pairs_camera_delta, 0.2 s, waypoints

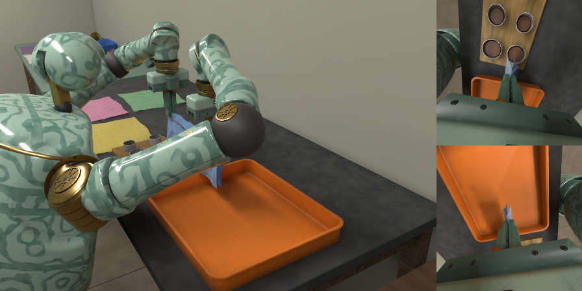R -11 -10 981, 4 91 41, -87 23 -43, 3. L -138 -98 1183, 3 91 41, 87 -22 43, 2. Base. Camera 606, -4 -91 -41

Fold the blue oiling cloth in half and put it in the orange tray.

R: position x=+0 y=+0 z=-1 rotation rx=-0.3 ry=-0.6 rz=+0.5 grip=+1 | L: position x=+0 y=+0 z=+0 rotation rx=-0.4 ry=+0.6 rz=+0.2 grip=+2 | base forward=-4 left=-94 turn_left=+0.1
